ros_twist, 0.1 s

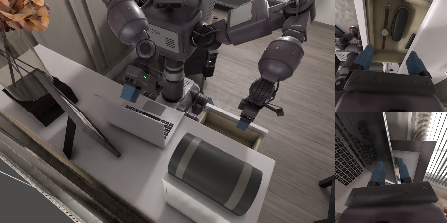R 641 171 1293, 84 6 -54, 54 5 84, 33. L 383 563 1122, 12 0 -99, 99 0 12, 83. Camera 941 524 1829, -49 -31 -82, -53 85 -1

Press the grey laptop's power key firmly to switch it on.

right_twist: {linear: {x: -0.027, y: -0.150, z: -0.142}, angular: {x: -0.26, y: 0.33, z: -0.01}}
right_gripper: {position: 0.003}
left_twist: {linear: {x: 0.000, y: 0.000, z: 0.000}, angular: {x: 0.00, y: 0.00, z: 0.00}}
left_gripper: {position: 0.083}
